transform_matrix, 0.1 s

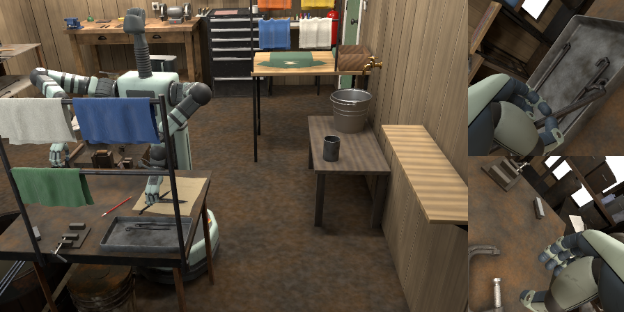R 426 -263 885, -1 0 -100, 100 -1 -1, 39, tips 12 13 104, 18 65 105, 3 65 105, -11 65 102. L 554 214 813, -1 1 -100, -100 -8 1, 0, tips 15 -30 90, 15 -48 92, 6 -38 54, -8 -36 48. Base. Camera 1741 892 1724, -85 -24 -47, -25 97 -4
right matrix: 0.005 1.000 -0.009 0.426 1.000 -0.005 0.001 -0.263 0.001 -0.009 -1.000 0.885; gripper: 0.039; thumb: 0.012 0.013 0.104; index: 0.018 0.065 0.105; middle: 0.003 0.065 0.105; ring: -0.011 0.065 0.102
left matrix: 0.079 -0.997 -0.008 0.554 -0.997 -0.079 0.007 0.214 -0.008 0.008 -1.000 0.813; gripper: 0.000; thumb: 0.015 -0.030 0.090; index: 0.015 -0.048 0.092; middle: 0.006 -0.038 0.054; ring: -0.008 -0.036 0.048
base: 0.000 0.000 0.000

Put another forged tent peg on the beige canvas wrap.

right gripper: 0.040; ring: -0.011 0.066 0.102
left matrix: 0.053 -0.999 -0.012 0.521 -0.999 -0.053 -0.001 0.208 0.000 0.012 -1.000 0.811; thumb: 0.015 -0.034 0.089; index: 0.016 -0.044 0.090; middle: 0.006 -0.037 0.054; ring: -0.008 -0.035 0.048
